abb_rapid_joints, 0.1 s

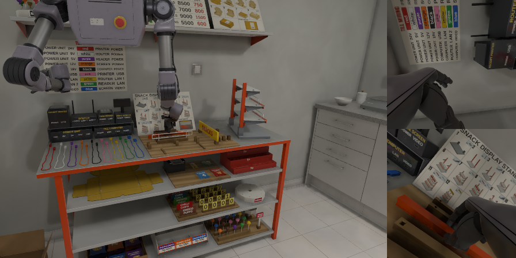R joints -10 3 81 25 -29 -31, 400 -253 41, 12 4 -99, 96 25 12, 13, tips 15 33 124, 22 61 125, 5 61 126, -11 40 60, -27 38 55. L joints -48 11 128 -70 -54 31, 235 436 354, 6 86 -51, -98 -6 -21, 96, tips 15 12 123, 26 -105 124, 5 -106 125, -16 -106 122, -40 -102 103. Torso joints 717. Base. Camera -1196 -200 555, 95 -13 -29, -13 -99 2
T_ROB_R: MoveAbsJ [-10.4,2.9,80.9,25.5,-29.4,-30.7], vmax, fine, tool0;
T_ROB_R: g_MoveTo 13.2;
T_ROB_R: Set_thumb [15.1,32.7,124.1];
T_ROB_R: Set_index [21.7,60.8,125.5];
T_ROB_R: Set_middle [5.0,61.0,125.6];
T_ROB_R: Set_ring [-11.4,40.0,60.4];
T_ROB_R: Set_little [-27.2,37.8,54.8];
T_ROB_L: MoveAbsJ [-47.8,11.1,127.9,-69.7,-54.4,31.1], vmax, fine, tool0;
T_ROB_L: g_MoveTo 96.0;
T_ROB_L: Set_thumb [15.1,12.0,123.1];
T_ROB_L: Set_index [25.9,-105.4,124.4];
T_ROB_L: Set_middle [5.0,-106.2,125.3];
T_ROB_L: Set_ring [-16.1,-106.3,121.7];
T_ROB_L: Set_little [-39.7,-102.0,103.2];
Set_torso [716.5];
Set_base [0.0,0.0,0.0];

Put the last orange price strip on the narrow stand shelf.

T_ROB_R: MoveAbsJ [-10.6,2.9,81.2,25.3,-29.6,-30.5], vmax, fine, tool0;
T_ROB_R: g_MoveTo 0.0;
T_ROB_R: Set_thumb [16.0,39.0,122.5];
T_ROB_R: Set_index [21.2,55.6,123.9];
T_ROB_R: Set_middle [5.0,55.8,123.7];
T_ROB_R: Set_ring [-11.4,41.0,57.3];
T_ROB_R: Set_little [-27.2,38.8,52.8];
T_ROB_L: MoveAbsJ [-47.9,11.1,127.8,-69.8,-54.4,31.3], vmax, fine, tool0;
Set_base [0.0,-0.2,0.0];
